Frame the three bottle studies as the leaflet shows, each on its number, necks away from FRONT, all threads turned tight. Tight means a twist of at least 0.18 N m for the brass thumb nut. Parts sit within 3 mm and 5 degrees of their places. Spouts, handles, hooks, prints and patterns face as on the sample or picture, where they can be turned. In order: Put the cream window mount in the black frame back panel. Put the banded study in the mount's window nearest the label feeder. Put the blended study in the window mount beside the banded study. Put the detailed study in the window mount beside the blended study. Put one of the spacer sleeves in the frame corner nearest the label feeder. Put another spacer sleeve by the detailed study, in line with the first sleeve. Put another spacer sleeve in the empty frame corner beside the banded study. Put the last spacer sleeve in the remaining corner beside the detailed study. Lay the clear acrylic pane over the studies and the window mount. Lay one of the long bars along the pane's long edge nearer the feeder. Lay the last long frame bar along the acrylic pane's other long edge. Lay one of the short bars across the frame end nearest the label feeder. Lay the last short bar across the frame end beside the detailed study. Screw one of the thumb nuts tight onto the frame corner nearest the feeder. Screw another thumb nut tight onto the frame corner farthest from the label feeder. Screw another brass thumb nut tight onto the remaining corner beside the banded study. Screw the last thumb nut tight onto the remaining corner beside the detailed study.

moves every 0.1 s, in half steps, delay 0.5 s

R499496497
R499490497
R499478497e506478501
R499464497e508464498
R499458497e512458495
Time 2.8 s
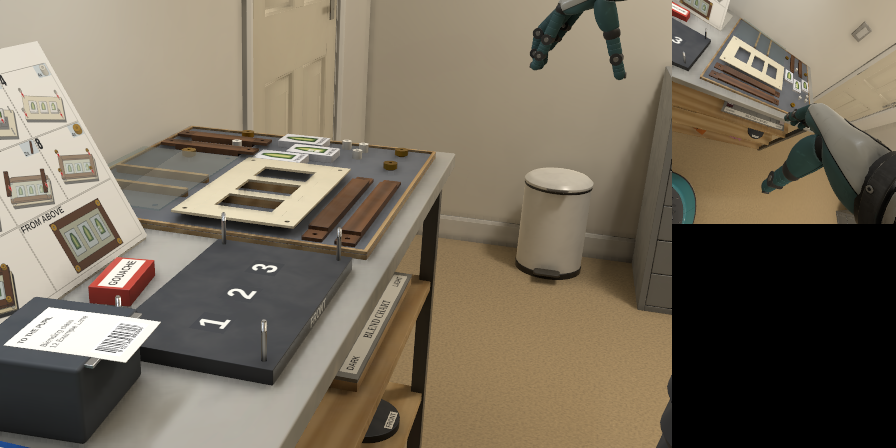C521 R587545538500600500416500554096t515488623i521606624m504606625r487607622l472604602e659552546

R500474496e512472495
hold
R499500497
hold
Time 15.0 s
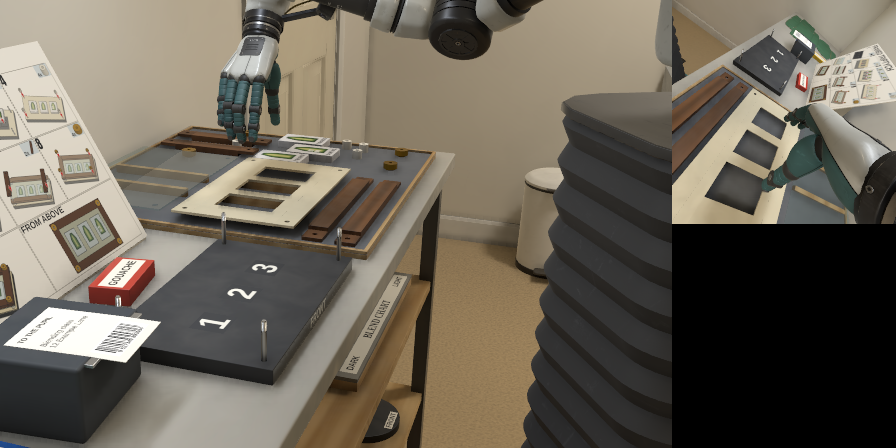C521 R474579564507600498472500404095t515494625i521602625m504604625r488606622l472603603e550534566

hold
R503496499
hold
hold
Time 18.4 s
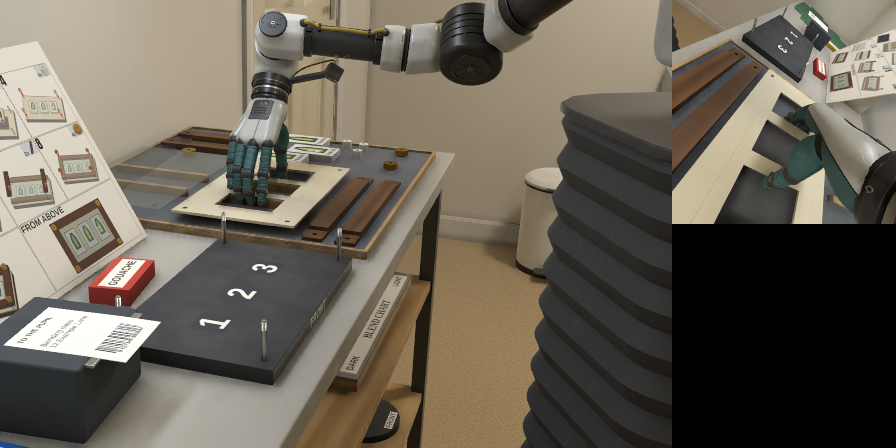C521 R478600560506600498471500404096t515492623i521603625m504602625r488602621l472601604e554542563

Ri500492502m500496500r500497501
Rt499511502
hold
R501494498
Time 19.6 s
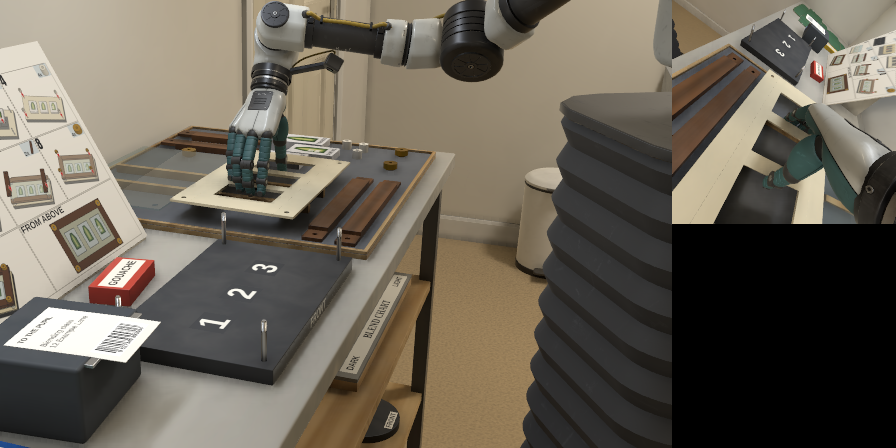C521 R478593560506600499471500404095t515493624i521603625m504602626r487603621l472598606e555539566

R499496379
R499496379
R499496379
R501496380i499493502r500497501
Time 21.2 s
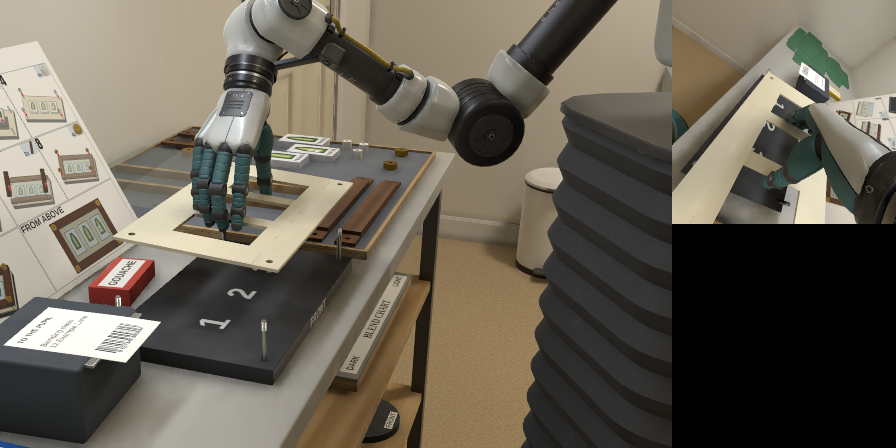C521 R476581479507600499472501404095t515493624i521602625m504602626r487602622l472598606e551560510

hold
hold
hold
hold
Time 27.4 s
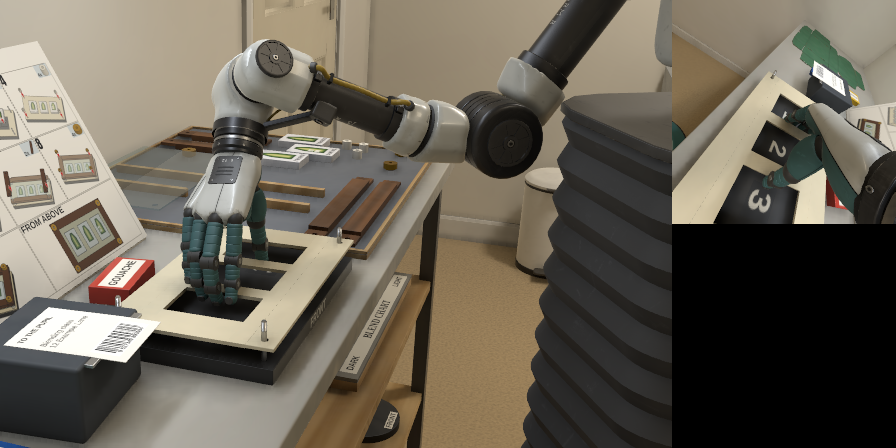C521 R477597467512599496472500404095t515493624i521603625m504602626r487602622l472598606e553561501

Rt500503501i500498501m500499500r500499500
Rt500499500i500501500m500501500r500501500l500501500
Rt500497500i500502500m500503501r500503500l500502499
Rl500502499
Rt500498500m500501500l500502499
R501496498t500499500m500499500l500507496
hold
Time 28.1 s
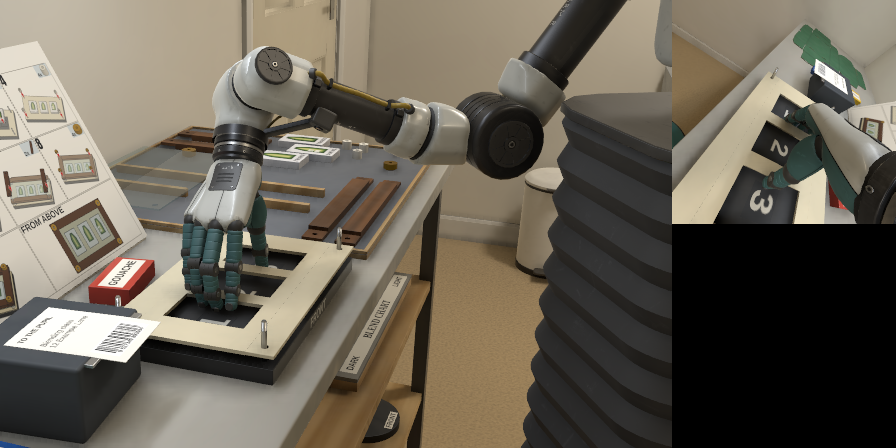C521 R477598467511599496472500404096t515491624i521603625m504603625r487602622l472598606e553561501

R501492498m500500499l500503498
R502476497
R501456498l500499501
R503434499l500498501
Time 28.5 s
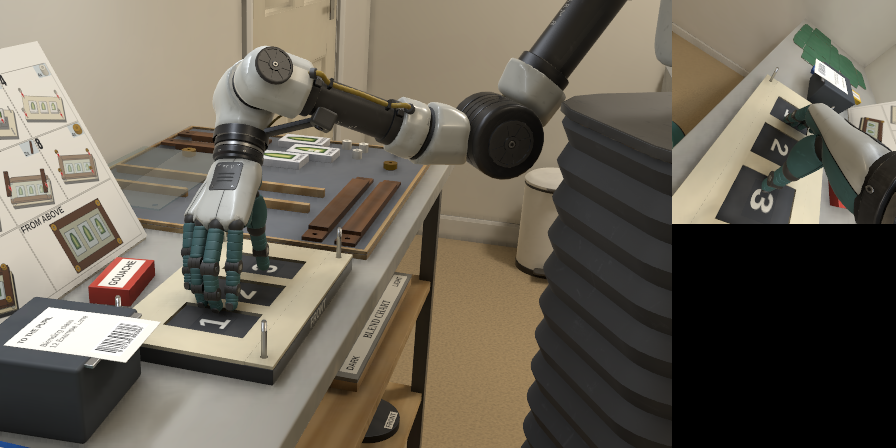C521 R477598467512599497472500404096t515489623i521603625m504605626r487605622l472602604e553561501

R503424499l500499501
R503430499
R501448498
R501472498
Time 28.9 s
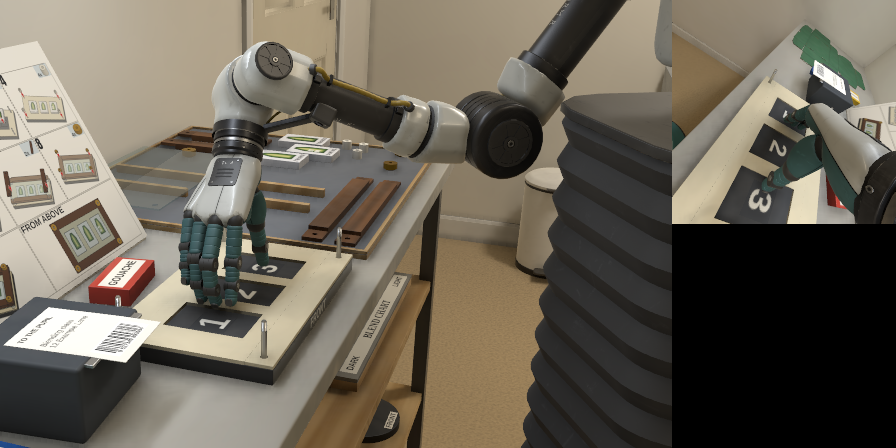C521 R477593467511599496472500404096t515489623i521603625m504605625r487605622l472605602e552560500

hold
hold
hold
Ri501502499r500499500
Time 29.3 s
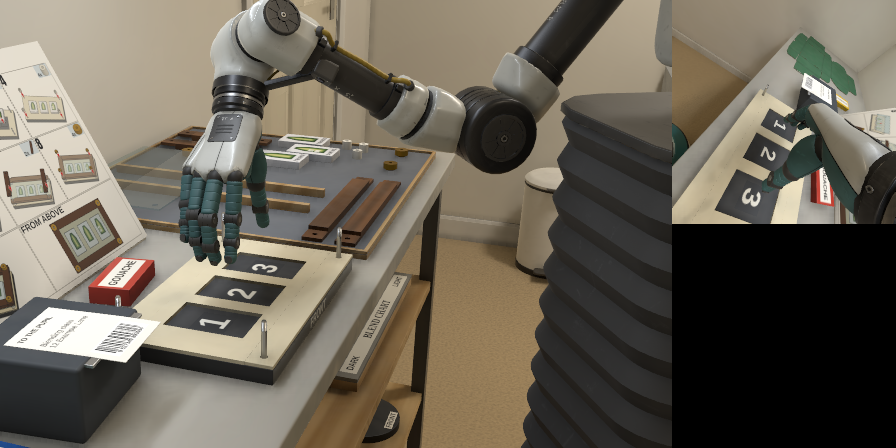C521 R477582467511599496472500404096t515489623i521603625m504605625r487605622l472604603e550559500

Ri502502499m501501500r500481500l501492504
Ri502503499m502501500r501449486l504463505
Rt500499500i502505499r502439456l507440486
R503496499r502460448l506447457
Rm501501500r501487462l503475455
Rl500497472
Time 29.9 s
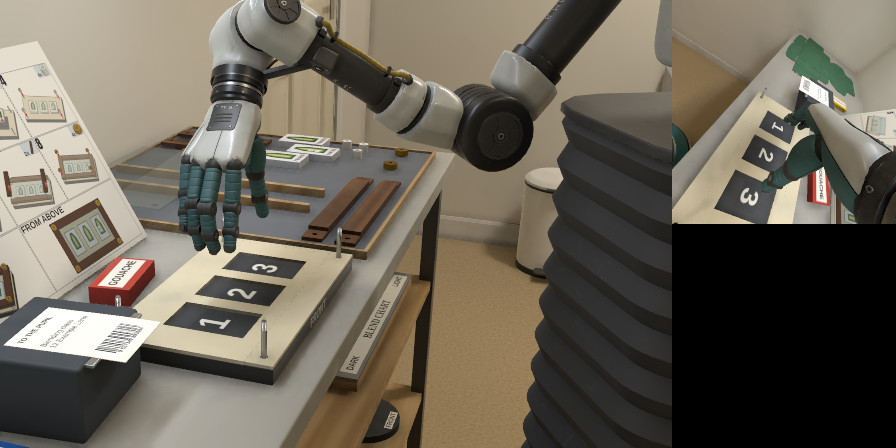C521 R477581467511599497472500404096t515489623i521601626m504605625r487600622l472602604e549558500

Rr501500495l500500493
Rl501500498
Rl501500498
hold
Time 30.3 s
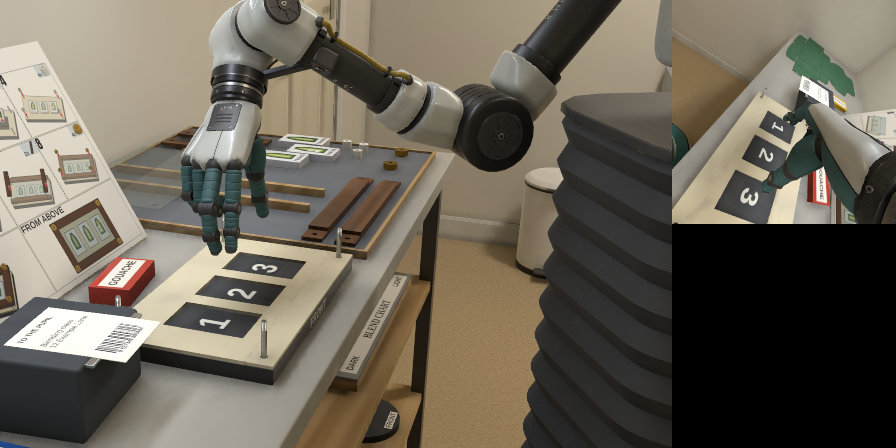C521 R477581467511599496472500404096t515488623i523606624m506606625r489540571l479537570e549558500

hold
hold
hold
hold
hold
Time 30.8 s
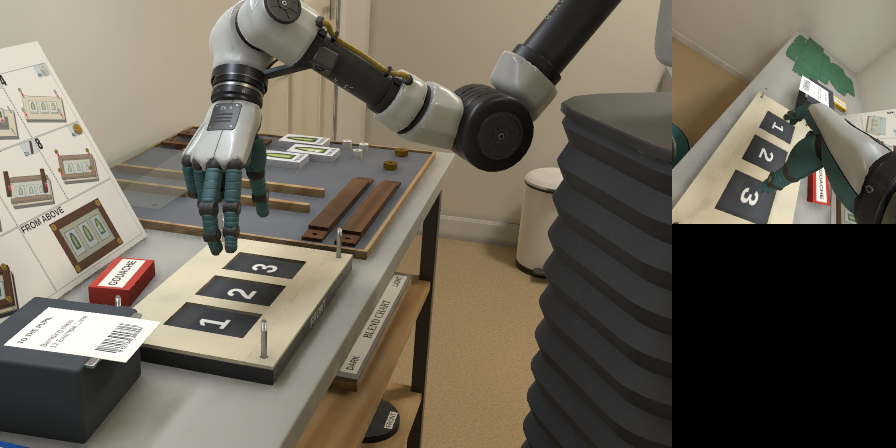C521 R477581467512599497472500404096t515488623i523606624m506606625r491540566l479539560e549558500

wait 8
R499496518500506500500t500501500i500499500m500499500
R495496544500514500500
R490498576501526503500
R487498597501532503500m500499500
R486498610501536503500
R483498615502538504500
R483498615502538504500
R483498615503538502500
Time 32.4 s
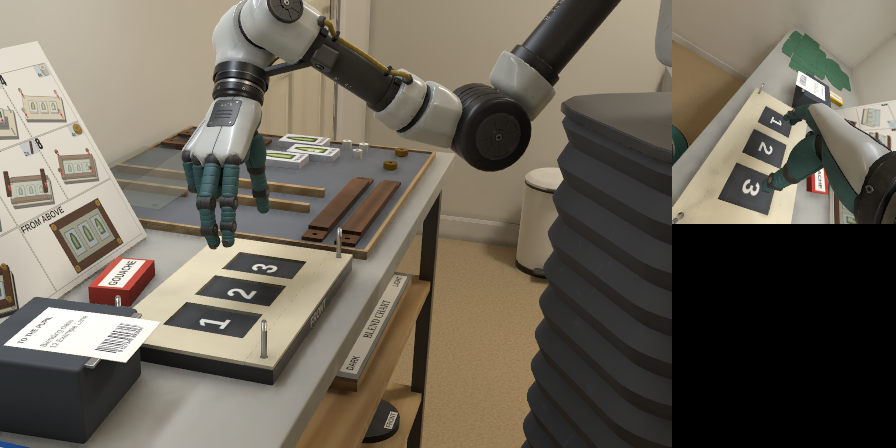C521 R475581477510599495461500408096t515489623i523605624m506605625r491540566l479539560e550560507

R483498615503538502500
R483498615503538502500
R483498615502538504500
R483498615502538504500
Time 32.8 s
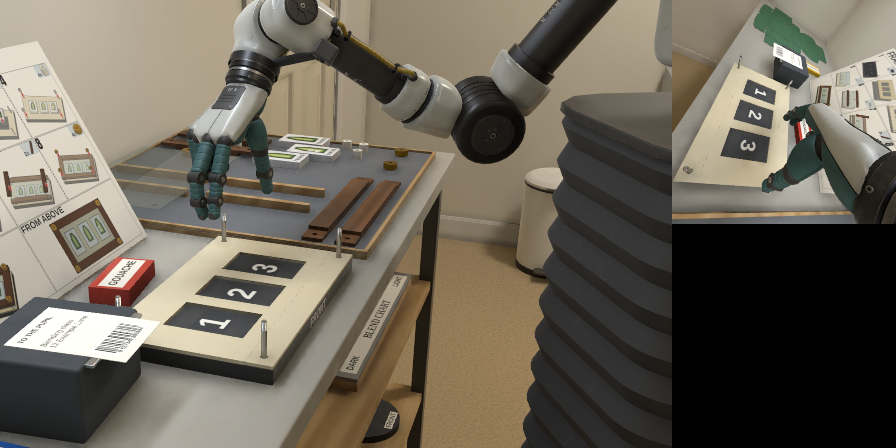C521 R471581497507600494441500419096t515489623i523605624m506605625r491540566l479539560e554561528

R483498615503538502500
R483498615503538502500
R483498615503538502500
R483498615503538502500
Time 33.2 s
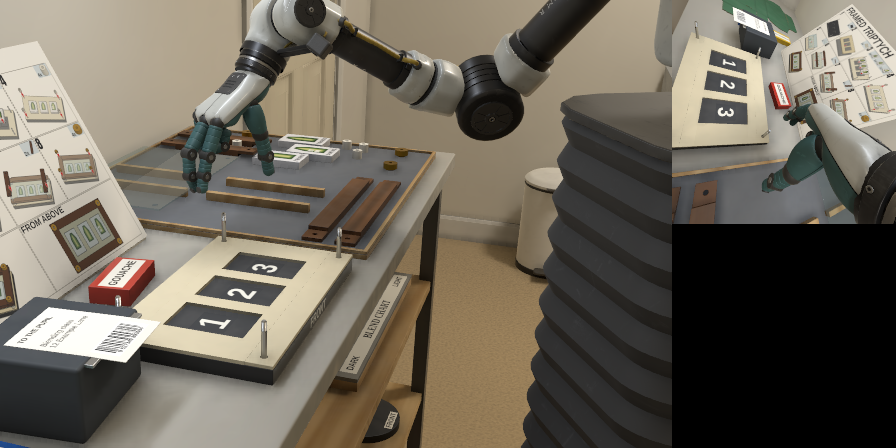C521 R467581523504600494421500439096t515489623i523605624m506605625r491540566l479539560e558556547

R482496617504538500500
R483498615504540500500
R483498615504540500500
R482498613506538501500
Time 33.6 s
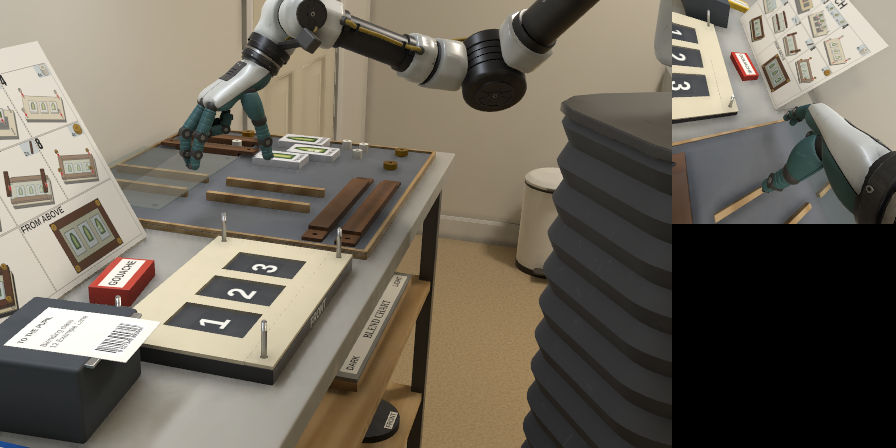C521 R464582543502600495409500459096t515489623i523605624m506605625r491540566l479539560e562549562

R482496610506536501500
R484498598504532500500
R489496575503526499500
R494496550502518501500
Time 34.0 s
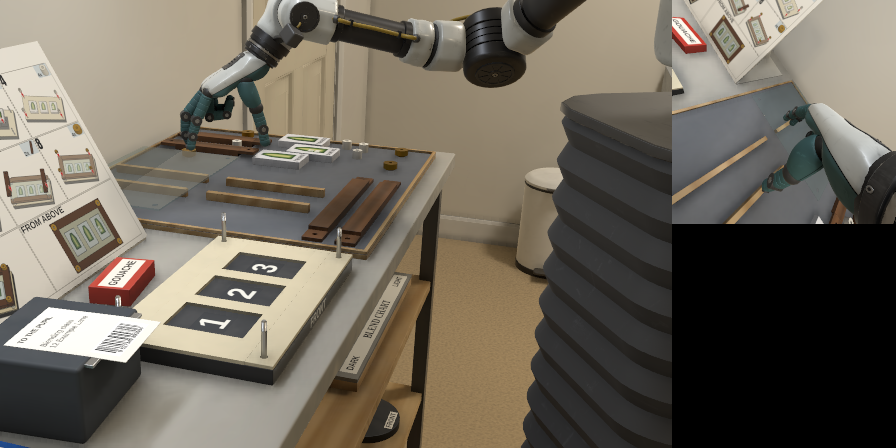C521 R460582566501600497401500484096t515489623i523605624m506605625r491540566l479539560e563542569

R498496522
hold
hold
hold
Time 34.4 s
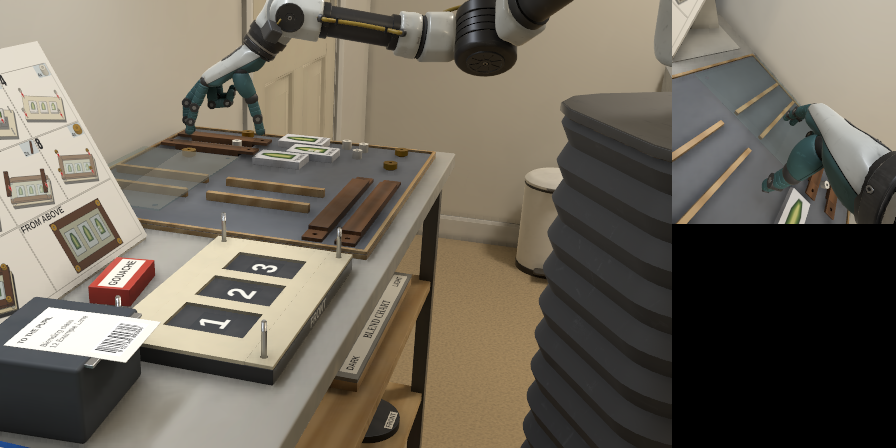C521 R456582588501600499400501508096t515489623i523605624m506605625r491540566l479539560e559539569

hold
hold
hold
R502496497
hold
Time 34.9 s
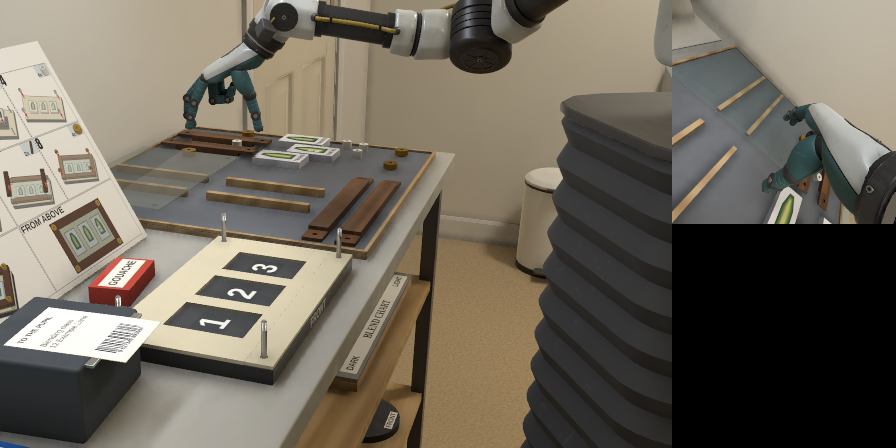C521 R456582590500600499401500510096t515489623i523605624m506605625r491540566l479539560e558538569

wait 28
B498497497
B495490490
B491482481
R504498505500500500500 B487475474
B483470468
B481467465
B481467464
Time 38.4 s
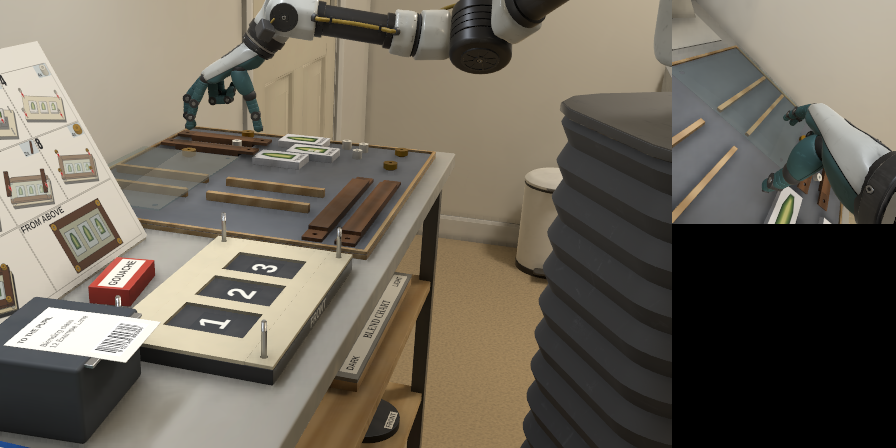C521 R456582590500600500401500511096t515489623i523605624m506605625r491540566l479539560e560538571

B482470467
B485474472
B489480478
B493487486
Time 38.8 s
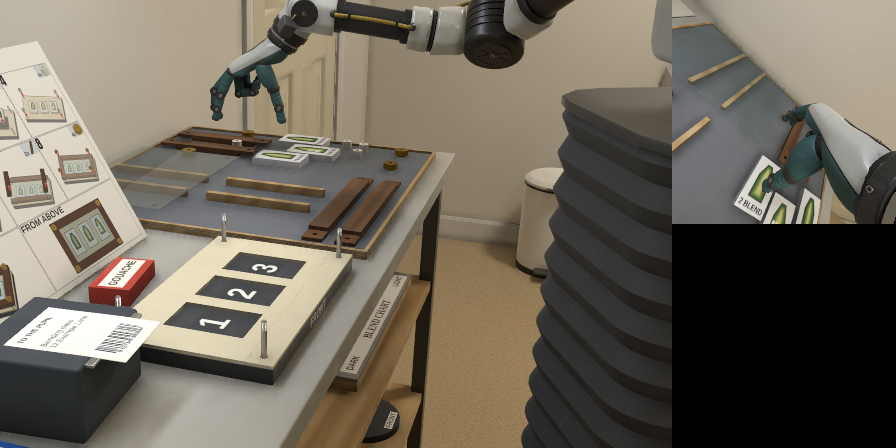C521 R472582618500600499402500519096t515489623i523605624m506605625r491540566l479539560e572538588

hold
hold
hold
hold
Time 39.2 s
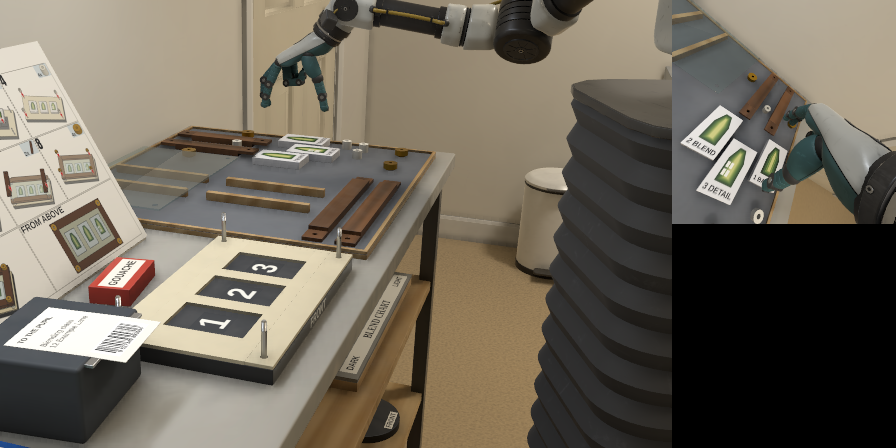C521 R487582640500600500404500527096t515489623i523605624m506605625r491540566l479539560e585539603

hold
hold
hold
hold
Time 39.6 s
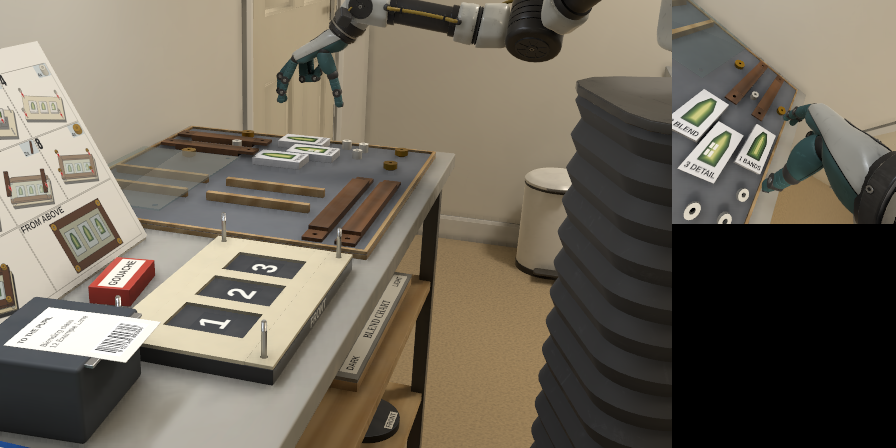C521 R491582643500600500404500528096t515489623i523605624m506605625r491540566l479539560e587539604

hold
hold
hold
hold
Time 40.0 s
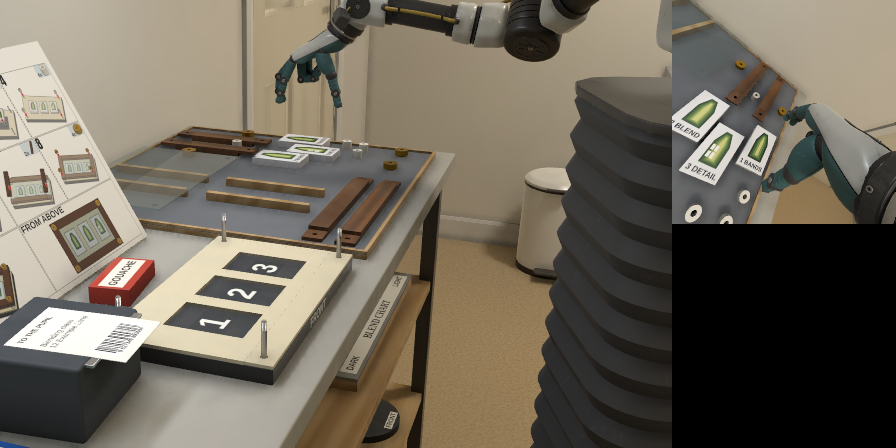C521 R490582644500600500404500528096t515489623i523605624m506605625r491540566l479539560e587539604

hold
hold
hold
hold
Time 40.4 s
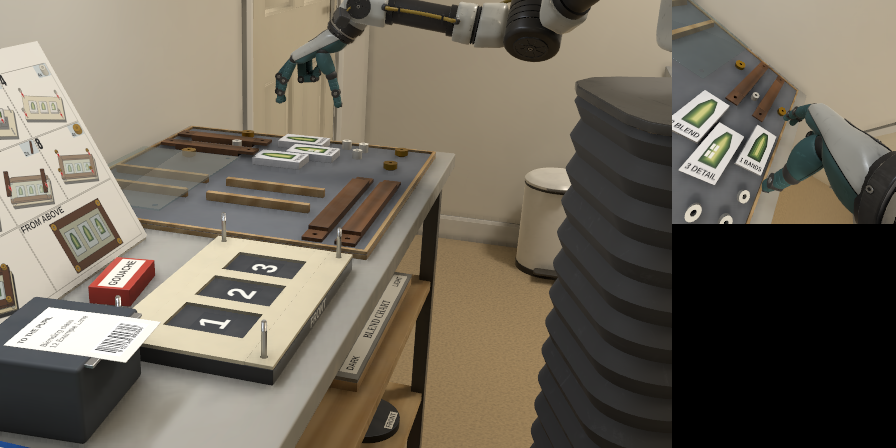C521 R490582644500600500404500528096t515489623i523605624m506605625r491540566l479539560e587539604

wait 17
R502498497
R500512493
R495530488
R493550484502500501500
R492558486
R495558488
R497546494
R502536497
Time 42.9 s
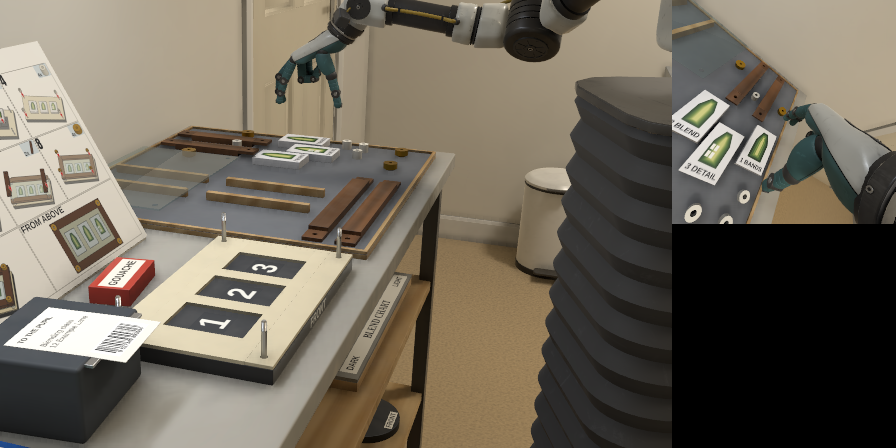C521 R490585643500600499404500528096t515489623i523605624m506605625r491540566l479539560e586540603

R504526498
R502512497
R502502497
hold
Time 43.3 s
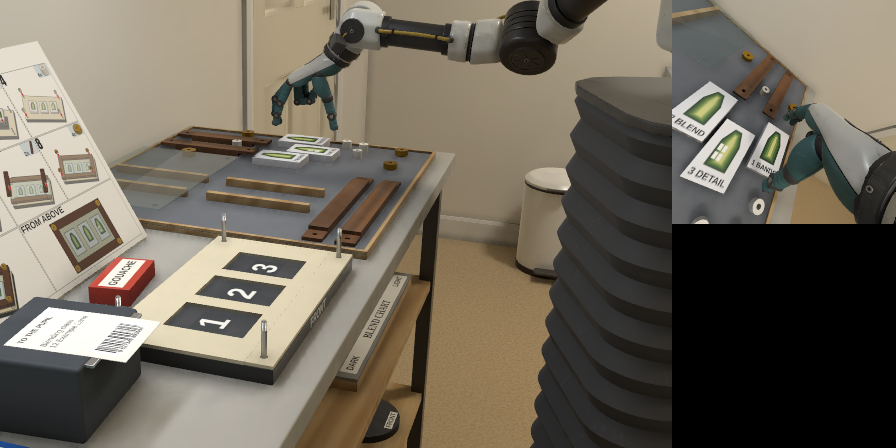C521 R488596641500600500404500528096t515489623i523605624m506605625r491540566l479539560e583544597

hold
hold
hold
hold
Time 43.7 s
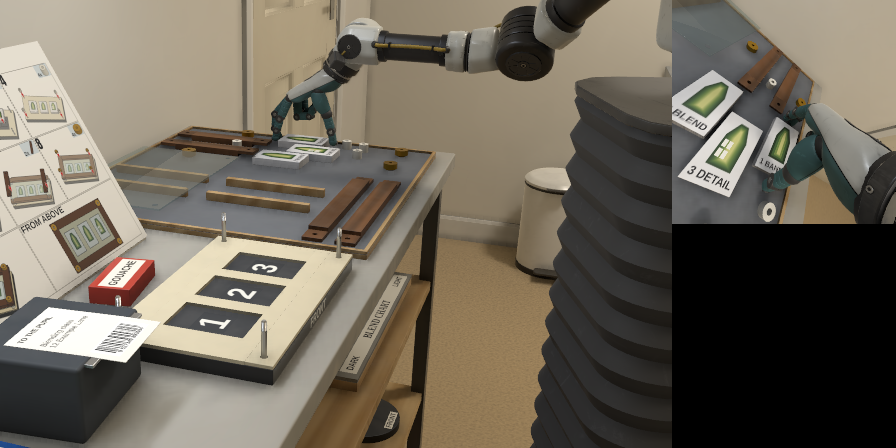C521 R488601641500600500404500528096t515489623i523605624m506605625r491540566l479539560e582545596

hold
hold
R503494499
hold
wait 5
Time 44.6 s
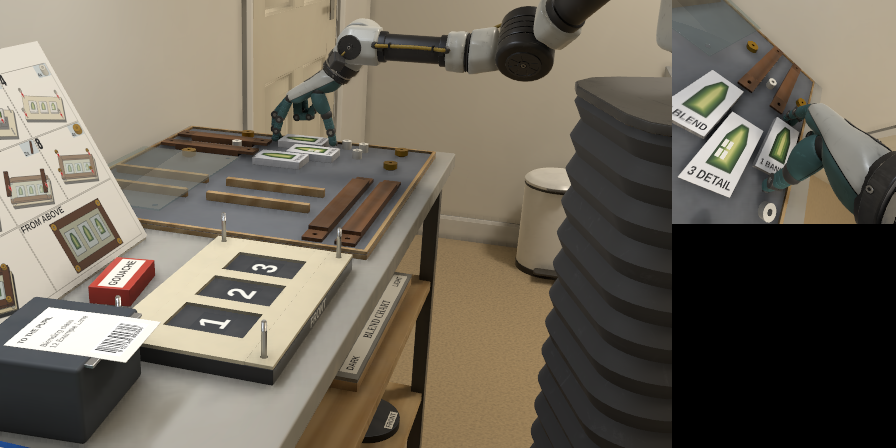C521 R489600641500600500404500528096t515489623i523605624m506605625r491540566l479539560e582545596

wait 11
R503496499t500510501i500493501m500494500
Ri500491501
R503496499500502500500t500509501i500492501m500494500
R501496498t500502500i500499500m500494500
Rt500503501i500497501m500499501
Rt500508501i500495501m500498500l500500499
Rt500514501i500493501m500496500r500500497l500500498
Rt500516501i500492501m500494500l501500497
Rt501515501r500500497
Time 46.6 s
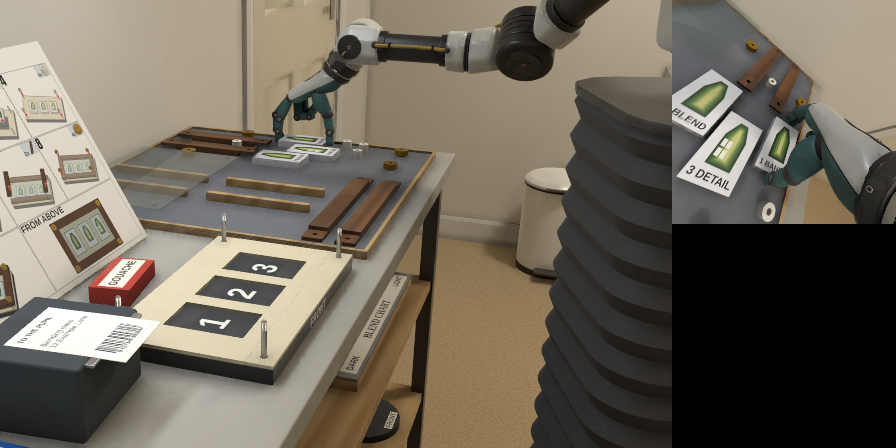C521 R489600641500600500404500529087t515497624i523598625m506599625r491540566l479539560e582545596

R502484497r500500497l501501497
R502462497
R503434499r499500497l500500498
R503412499r499500497l500500498
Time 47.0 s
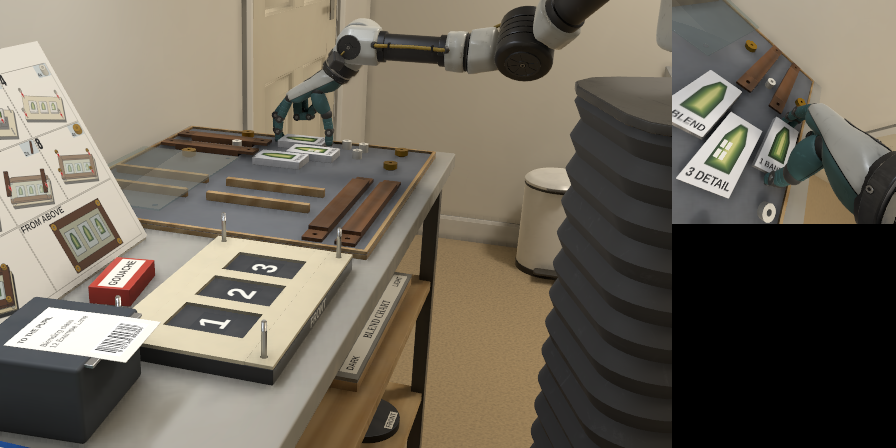C521 R488600641500600500404500529086t515498624i524598625m506599625r491540564l479539558e582545596

R501410482500504500500
R494426450500512500500r500501497l500501498
R489454417500520500500
R481478394500526500500
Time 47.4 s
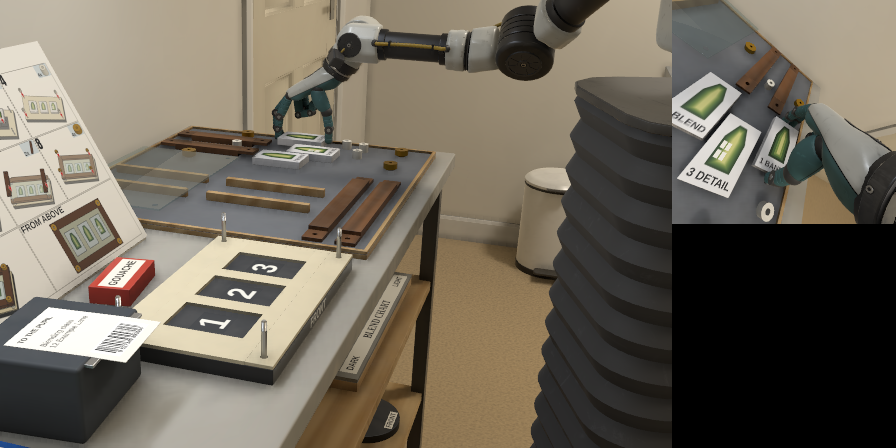C521 R488595641500600500404500529085t515498624i524598625m506599625r490540561l479539555e584544598

R478492380498530499500r500501499l500501499
R478498376498530499500
R478498376500530500500
R479498378500530500500r500502499l500501499
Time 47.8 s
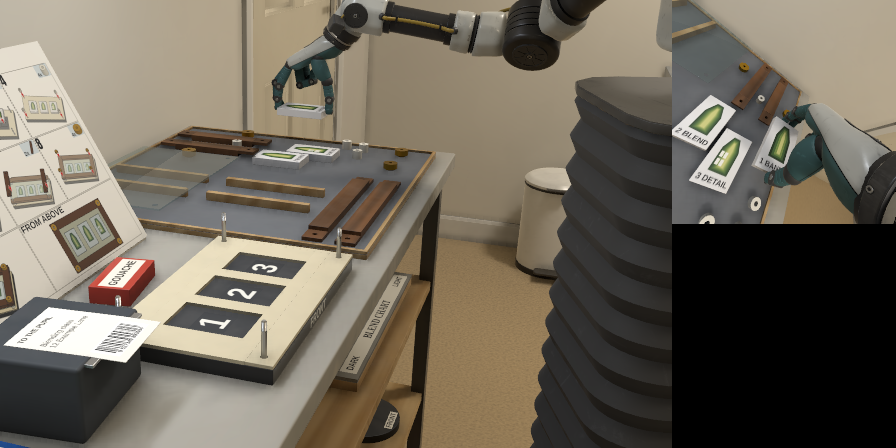C521 R488582636500600501406499534085t515498624i524598625m506599625r490540558l479540553e586544600

R479496381501530498500
R481496387501530498500
R486496406501524498500
R490496429500518500500
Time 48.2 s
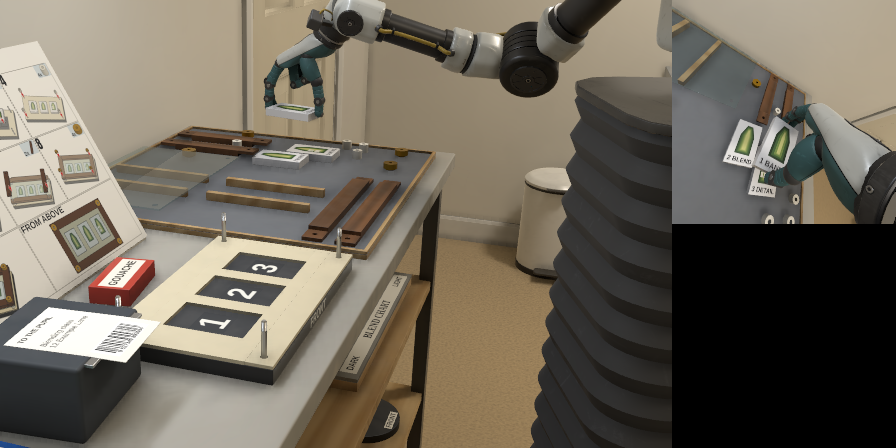C521 R484580613500600500415500552085t515498624i524598625m506599625r490541557l478541552e580555582

R496498460500510500500
R499498481
hold
hold
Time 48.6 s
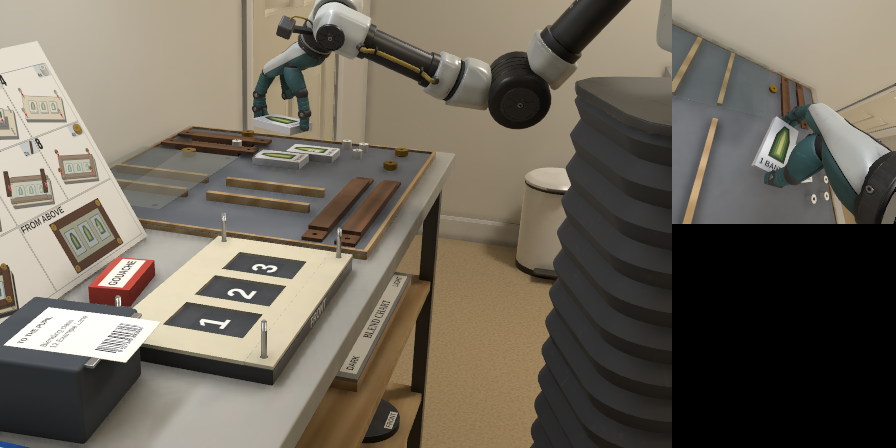C521 R479580588500600500428500570085t515498624i524598625m506599625r490543556l478542551e571560559

R501496498
B500501501
B500506508
B500515520
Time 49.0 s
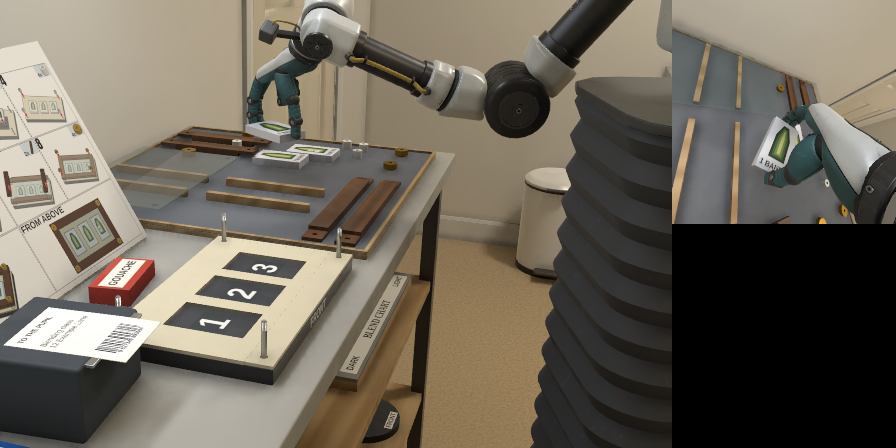C521 R478581583500600500432500573085t515498624i524598625m506599625r490543556l478542551e570560553

B499526536
B499537550
B498546563
B498553571
